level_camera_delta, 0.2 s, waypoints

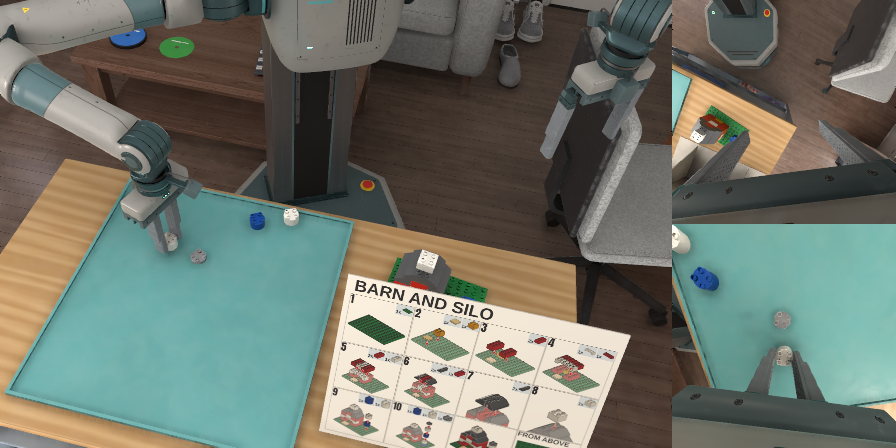R -274 1027 748, 0 100 0, -52 0 -85, 30. L 483 776 817, 0 100 0, 92 0 40, 128. Base. Camera 1064, 5 79 61, 100 -6 0

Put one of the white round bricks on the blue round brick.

R524459495500500500470 L500500500500500500500 B500500500
